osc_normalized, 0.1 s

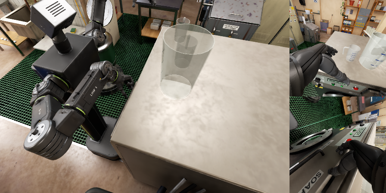R 385 -49 1326, 50 -22 -84, -7 96 -29, 58, tips 13 3 105, 20 74 106, 6 74 105, -8 34 55, -18 33 50. L 363 273 1596, 37 -65 -66, -88 -48 -1, 81, tips 13 10 103, 18 -89 104, 3 -89 105, -11 -90 102, -24 -88 86. Camera 603 -439 1927, -18 53 -83, 95 31 -1

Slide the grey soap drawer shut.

[0.006, -0.004, 0.002, 0.000, 0.000, 0.000, -0.36, -0.008, -0.002, -0.001, 0.000, 0.000, 0.000, 0.000, 0.000, 0.000, 0.000, 0.000, 0.000, 0.000, 0.000, 0.000, 0.003, -0.002, 0.000, 0.000, 0.000, 0.000, -1.00, 0.000, 0.000, 0.000, 0.000, 0.000, 0.000, 0.000, 0.000, 0.000, 0.000, 0.000, 0.000, 0.000, 0.000, 0.000]
